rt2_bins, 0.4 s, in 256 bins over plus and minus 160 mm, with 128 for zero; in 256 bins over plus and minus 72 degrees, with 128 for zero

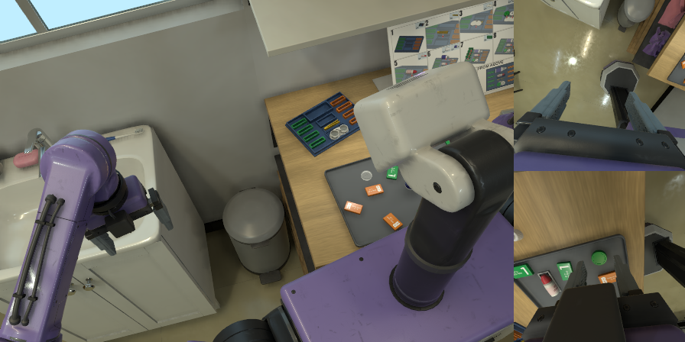R 287 -450 847, 0 0 -100, -97 23 0, 48. L 339 340 1205, 0 0 -100, 0 -100 0, 94. Base. Camera -71 197 1827, 56 -12 -82, -39 -91 -14

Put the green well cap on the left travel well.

0 128 128 110 128 128 128 125 128 128 128 128 128 128 0 128 128 128
